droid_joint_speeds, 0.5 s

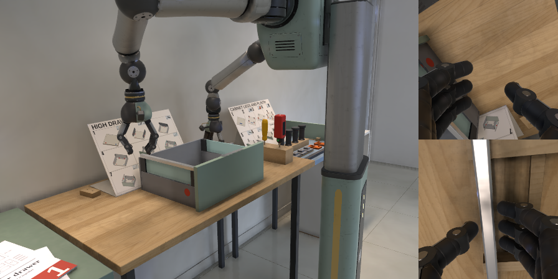R joints 66 34 -106 48 -54 4 121, 583 -373 39, 0 1 -100, 98 -22 0, 22, tips 0 -20 145, 23 19 146, 0 19 147, -23 19 146. L joints 93 68 -111 114 -72 -7 1, 434 364 240, 1 0 -100, 70 72 0, 36, tips 0 28 145, 23 -26 146, 0 -26 146, -23 -26 146. Torso joints 910. Base. Camera -284 1163 521, 49 -84 -24, -87 -50 -4

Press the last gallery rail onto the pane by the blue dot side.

[-0.02, -0.03, 0.00, -0.06, 0.02, 0.02, -0.02, 0.84, 0.000, 0.002, 0.000, 0.000, -0.002, 0.001, 0.000, -0.004, 0.000, 0.000, 0.000, 0.000, 0.00, 0.00, 0.00, 0.00, 0.00, 0.00, 0.00, 0.71, 0.000, 0.000, 0.000, 0.000, 0.000, 0.000, 0.000, 0.000, 0.000, 0.000, 0.000, 0.000, 0.000, 0.000, 0.000, 0.000]
